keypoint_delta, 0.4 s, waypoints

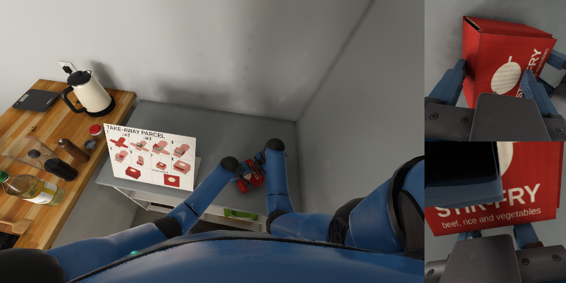R 237 876 373, -11 99 -6, -43 0 90, 46. L 152 842 333, 38 91 18, 82 -42 39, 82. Base. Camera 1753, 0 85 53, 100 0 0

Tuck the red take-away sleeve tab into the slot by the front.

R498499499503501502503501502 L502502501502501500494503496 B500500500
